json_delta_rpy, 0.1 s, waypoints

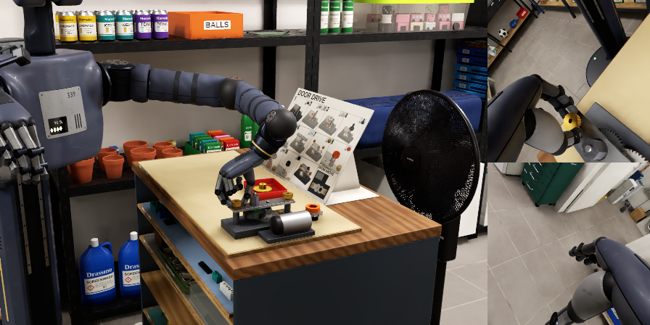R 455 -353 306, 0 0 -100, 100 0 0, 96, tips 15 -12 123, 21 106 124, 4 106 125, -13 107 122, -28 104 102. L 513 181 94, 0 -1 -100, 78 63 0, 19, tips 15 -29 124, 23 -62 125, 6 -63 125, -11 -42 56, -22 -42 51. Base. Camera 1283 -883 590, -55 78 -29, 82 58 0

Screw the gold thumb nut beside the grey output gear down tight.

{"right": {"position": {"x": -0.7, "y": 0.3, "z": 0.9}}, "left": {"position": {"x": -0.4, "y": -0.3, "z": -0.3}, "rotation": {"roll": 0.6, "pitch": -0.3, "yaw": -14.1}, "grip": 0.05, "thumb": {"thumb_x": -0.3, "thumb_y": -2.9, "thumb_z": -0.5}, "index": {"index_x": 0.0, "index_y": 0.5, "index_z": 0.0}, "middle": {"middle_x": 0.0, "middle_y": 0.6, "middle_z": 0.0}, "ring": {"ring_x": -0.2, "ring_y": -0.2, "ring_z": -0.2}, "little": {"little_x": 0.4, "little_y": 0.0, "little_z": -0.1}}, "base": {"forward": 0.4, "left": -0.1, "turn_left": -0.1}}
